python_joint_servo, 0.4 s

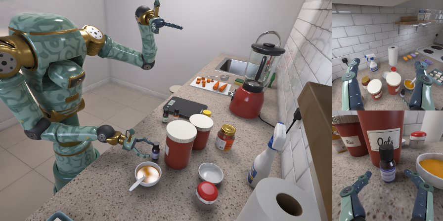R joints -2 -6 -25 100 -19 -22 103, 426 29 40, 92 32 -22, 32 -95 0, 52, tips 0 -31 96, 0 31 97. L joints 49 49 3 135 -115 75 -72, 384 180 433, 87 -48 -12, -49 -87 -10, 83, tips 0 50 96, 0 -49 97. Torso joints 483. Camera 664 -379 520, -35 76 -54, 88 47 9
right.servo_j([-0.031, -0.097, -0.434, 1.739, -0.334, -0.379, 1.792])
right.gripper.move(0.052)
right.move_thumb(0.000, -0.031, 0.096)
right.move_index(0.000, 0.031, 0.097)
left.servo_j([0.848, 0.857, 0.047, 2.358, -2.012, 1.308, -1.263])
left.gripper.move(0.083)
left.move_thumb(0.000, 0.050, 0.096)
left.move_index(0.000, -0.049, 0.097)
torso.move(0.483)

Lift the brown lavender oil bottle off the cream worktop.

right.servo_j([0.040, -0.093, -0.450, 1.650, -0.392, -0.363, 1.887])
right.move_thumb(0.000, -0.032, 0.096)
right.move_index(0.000, 0.032, 0.097)
left.servo_j([0.848, 0.857, 0.048, 2.359, -2.011, 1.308, -1.262])
